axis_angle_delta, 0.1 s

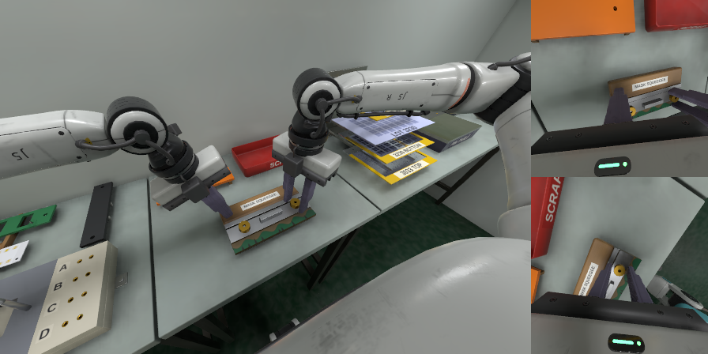R 363 -226 48, 0 0 -100, -94 -33 0, 37. L 414 -61 45, 1 -32 -95, 3 -95 32, 0. Base. Camera 144 -36 402, 65 -32 -69, -44 -90 0

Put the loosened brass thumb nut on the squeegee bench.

right position: -0.1 0.0 0.0; rotation: -0.01 -0.09 -1.00 0.1; gripper: 0.0
left position: 0.0 0.0 0.0
